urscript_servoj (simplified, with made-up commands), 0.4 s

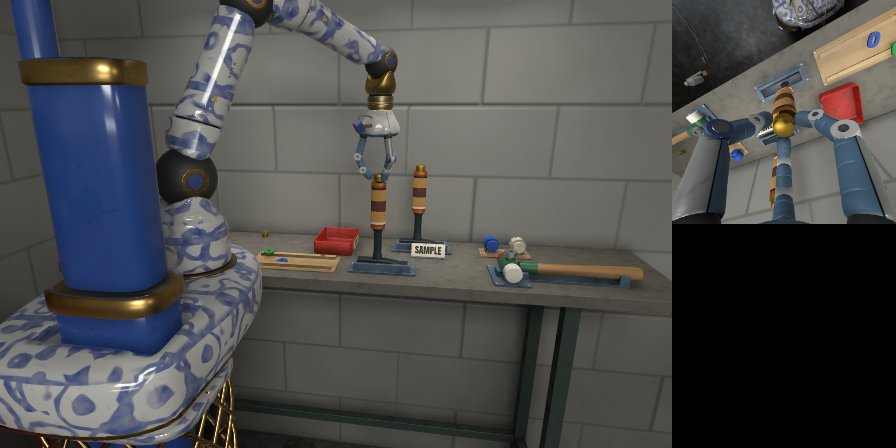R joints 45 18 -3 95 1 66 -81, 367 -332 249, 0 -1 -100, 84 55 0, 30, tips 0 -23 146, 20 11 147, -20 11 147. Torso joints 527. Base. Camera -684 -406 431, 95 16 -28, 17 -99 -1
servoj([0.7842, 0.3152, -0.0487, 1.6640, 0.0137, 1.1569, -1.4160])
rq_move(201)
set_thumb([0.000, -0.023, 0.146])
set_index([0.020, 0.011, 0.147])
set_middle([-0.020, 0.011, 0.147])
set_torso([0.527])
set_base([0.000, 0.000, 0.0000])

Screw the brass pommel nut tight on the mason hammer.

servoj([0.8861, 0.3128, 0.0803, 1.6663, -0.0324, 1.1568, -2.2306])
set_middle([-0.019, 0.012, 0.147])
set_base([0.000, 0.000, 0.0001])
